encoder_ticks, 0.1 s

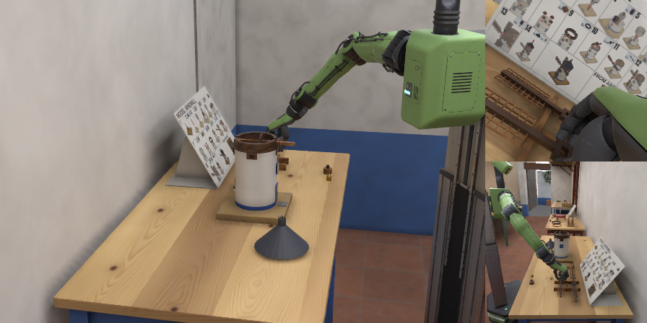R joints -54 84 61 14 105, 280 -698 874, 0 2 -100, 90 -44 -1, 19, tips 15 31 124, 24 64 125, 6 65 125, -10 42 56. Torso joints 772. Base. Camera 978 1500 1643, -23 -91 -34, -97 25 0
1430,3002,2744,2210,3247,19,15,31,124,24,64,125,6,65,125,-10,42,56,772,0,0,2048

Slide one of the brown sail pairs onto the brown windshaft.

1409,3038,2682,2322,3291,4,17,47,119,23,55,122,6,57,122,-10,42,56,771,0,0,2048
